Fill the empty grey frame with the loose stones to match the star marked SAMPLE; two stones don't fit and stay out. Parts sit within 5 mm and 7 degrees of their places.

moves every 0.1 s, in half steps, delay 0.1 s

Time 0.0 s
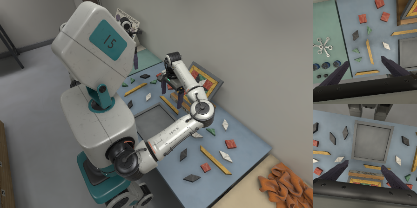C547 R515686427500600500443500582128e537629356 L452680509500600500557500418128e382610479

hold
B496500500
B488500500
B482500500
B486500500
B495500505
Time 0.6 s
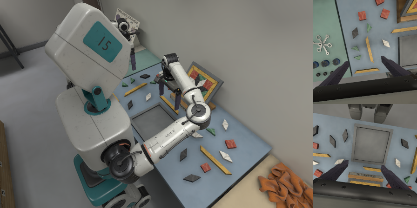C547 R511686424500600500443500582128e534629353 L447680505500600500557500418128e379610477

B500500518
B501500535
R496498501 L494500500 B501500550
B500500560
R499500503 B500500564
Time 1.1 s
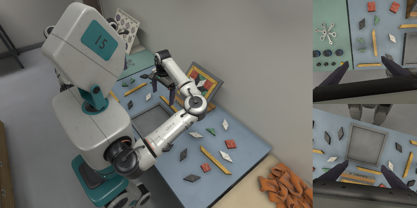C547 R502686434500600500433500574128e533629363 L428680507500600500567500426128e366611471

B500500564
B500500558
B500500547
B500500533
B500500516
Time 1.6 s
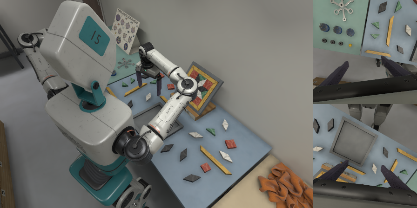C547 R483686449500600500419500558128e528629388 L396680505501600500581500442128e341611455

R503500497 L504498501
hold
hold
hold
hold
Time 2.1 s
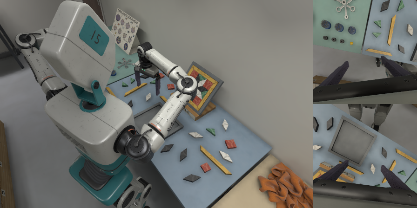C547 R482686449500600500418500557128e527629390 L394680504500600500582500443128e339610453

hold
L496500501500498500500
L490500501500494500500
L484502501500490500500
L477502501501486497500e484504488
L473504500501484497500e479506486
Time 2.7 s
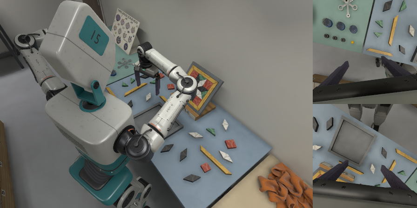C547 R482686449500600500418500557128e527629390 L392680504500600500584500445128e338611452

L468506500499480498500e477510486
L464508499499478498500e476510485
L463510497499476498500e473514481
L463514495499472496500e471518482
L462520493496470495500e469522483
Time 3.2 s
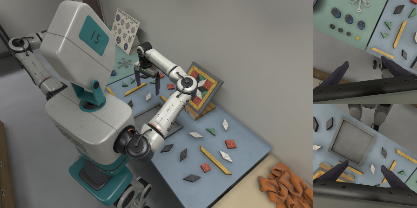C547 R482686449500600500418500557128e527629390 L383682504503600501593498464128e331614448

L465524490496470495500e469526481
L470528486494470496500
L476532485494470494500
L482538485492470494500e474542490
L490542482491470492500e477548495
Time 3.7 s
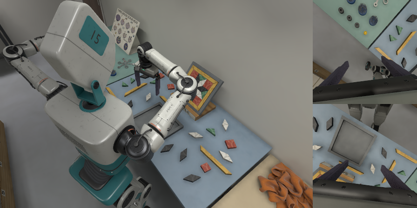C547 R482686449500600500418500557128e527629390 L374689501509600499599491493128e322622442

L500544481489472493500e482546497
L510544480489474493500e485548499
L520544477487474494500e491548505
L531542478487476494500e494552508
L538542479488480495500e500550515
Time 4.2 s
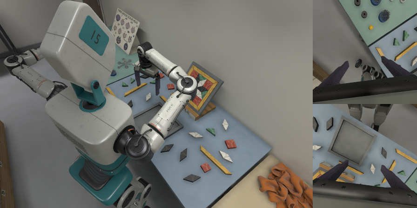C547 R482686449500600500418500557128e527629390 L375700497517598493597484518128e317635442

L546538479489484497500e507546521
L551534477489486497500e509540522
L556528480491486499500e517534526
L556524480492488501500
L556518480494490502500e522528529
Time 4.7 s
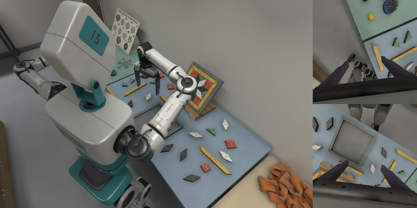C547 R482686449500600500418500557128e527629390 L389711490523596485591484538128e320647447

Re499498498 L555514482495492504500e527518531
L554510485497494505500e528510533
L555504487501494508500e533502538
L546502487501494510500e532496534
L537502490503494510500e528492529
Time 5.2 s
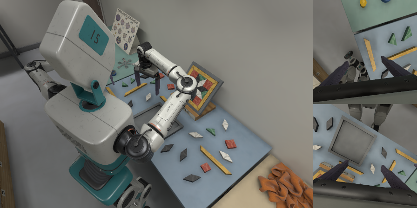C547 R482686449500600500418500557128e527628390 L404715485519597484588490546128e327652456

Re498500501 L531498492505494509500e526486523
L528494495505494509500e524484524
Re498498501 L523494499507494508500e525482519
L516496499507494510500e524476515
L513492500509496510500e521478514
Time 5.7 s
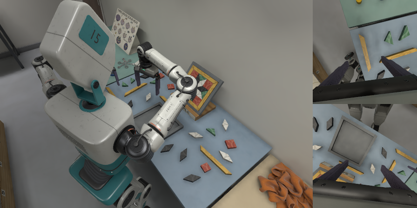C547 R482686449500600500418500557128e527628390 L412714484511599489586497551128e335648463

L509492503509496508500e518480511
L506494504506494506500e518480509
L503494503506494506500
L503494503506496506500e510484505
L501494504506498504500
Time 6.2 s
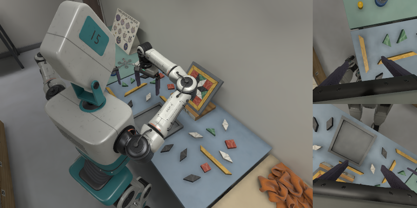C547 R482686449500600500418500557128e527628390 L414712484503600496583499555128e340643466

L501494504505498503500
L499498503503498503500
hold
L500500500
hold
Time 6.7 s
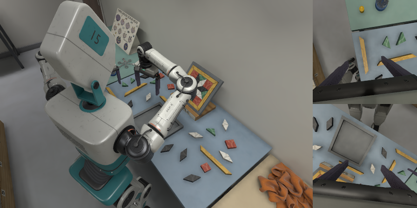C547 R482686449500600500418500557128e527628390 L414711485500600500582500557128e342641466

hold
R511504488500506500500
R526508475500514500460
R542514459500524500460
R552518445500532500460
R564524431500540500500
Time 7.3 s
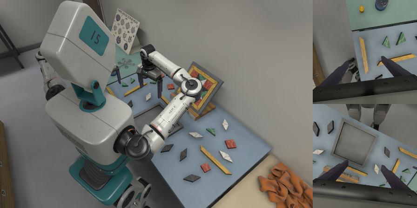C547 R486687446500600500422500563128e533629385 L414711485500600500582500557128e342641466

R574526422498544501460
R577528419498546501460
R579528418498548501460
R579528418498548501460
R579528418498548501462
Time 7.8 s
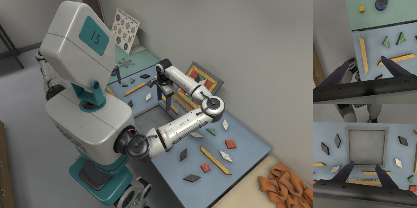C547 R507695423500600501458499591073e550634362 L414711485500600500582500557128e342641466

R577528419497546499500
R577528419497546499500
R577526419498546501500
R579526420498546501500e500516391
R579528418497548499500 Le500494500
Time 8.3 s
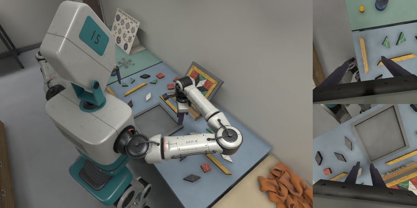C547 R528702401500600501502499600035e558641331 L414711485500600500582500557128e342641466

R577528420497548499500
R577528419498546501500
R579528418500546500500
R577526419499546498500
R575526421497546499500
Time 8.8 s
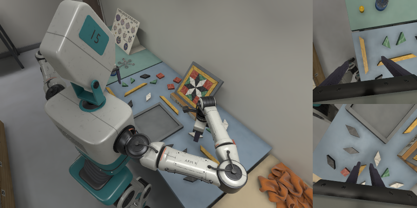C547 R550710378499600501546500589035e553646303 L414711485500600500582500557128e342640466

R568530430497542499500
R557532442499534498500
R543530457499526498500
R529528467499518498500
R519524481499512498500
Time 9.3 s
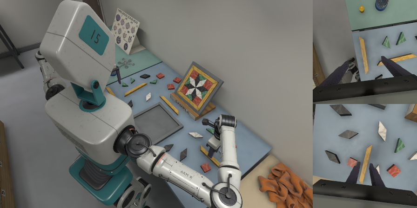C547 R567718360500600500575500567035e545649288 L414711485500600500582500557128e342640466

R511518488500506500500
R505512496500502500500
R501510497
hold
R500502500
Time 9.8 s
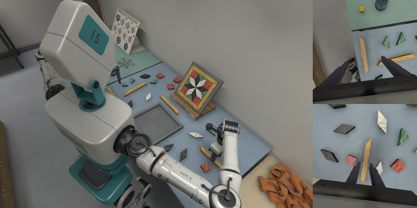C547 R570723357500600500578500562035e544650287 L414711485500600500582500557128e342640466

hold
hold
hold
R501512504
R500522506
R499526504
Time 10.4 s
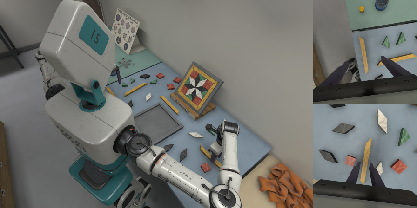C547 R570725358500600500578500562035e544650287 L414711485500600500582500557128e342640467

R501522502
R500514500
R500508500500500500481
hold
hold
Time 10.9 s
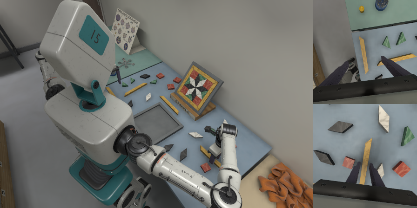C547 R570730358500600500578500562035e545650288 L414711485500600500582500557128e342640467

hold
hold
hold
R500496500
R500482500500500500493
R499466503500502500504
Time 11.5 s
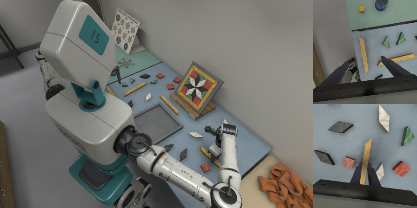C547 R570729358500600500578500562021e545650288 L414711485500600500582500557128e342640466

R488456508500508500500
R476456516500518500500
R460466526500530500500
R447478536500538500500
R434486544500548500500
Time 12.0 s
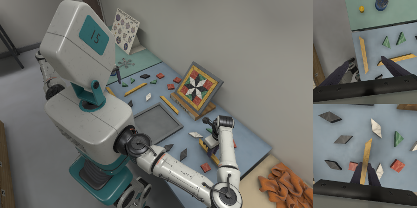C547 R563719362500600500588500547021e546649289 L414711485500600500582500557128e342640467

R424492550501556502500
R419498554501558502500
R419500554500558500500
R420500553500558500500e526488561 Le500502500
R420498553503560501500e524484568
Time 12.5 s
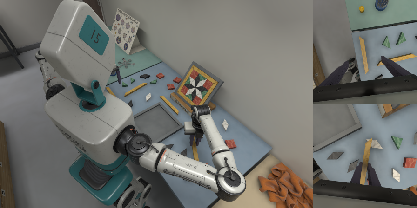C547 R542718376501600499600499496021e552649301 L414711485500600500582500557128e342640467

R420498553503560501500e522484575
R418500552501560502500e520492588
R418498552501560502500e514492596
R420500551501558502500
R431502545500552500500
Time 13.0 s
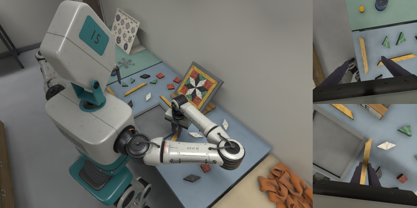C547 R520718391500600500582500443021e558645324 L414711485500600500582500557128e342640467

R443506537500544500500
R457508529503534501500
R469512521503524501500
R479512513500514500500
R490510507500508500500
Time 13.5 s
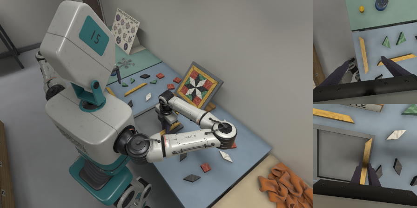C547 R507720399500600500560500420021e557645343 L414711485500600500582500557128e342640467

R495508504
R498506501
hold
R500500500
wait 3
R498500501
R499504503
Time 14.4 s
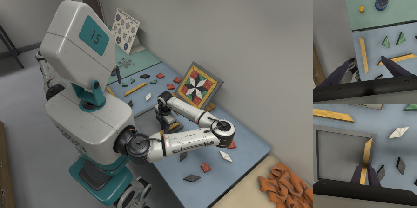C547 R506722400500600500557500418021e557646346 L414711485500600500582500557128e342640467

R499506503
R498506501
R500506500
R500508500
R500508500
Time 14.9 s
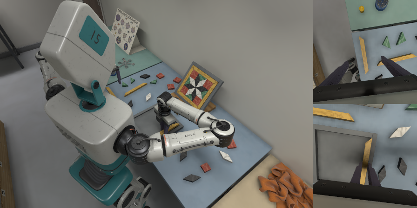C547 R505724400500600500557500418021e557647346 L414711485500600500582500557128e342640467

R499508498
R501508497
R501508497
R502506499
R500502500
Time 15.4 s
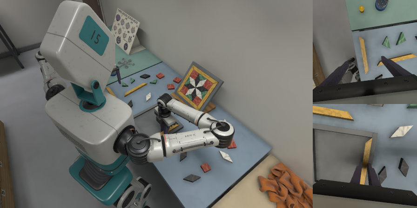C547 R505726400500600500557500418021e557649346 L414711485500600500582500557128e342640467

R500500500
hold
hold
R500500500500500500510
R500500500500500500506
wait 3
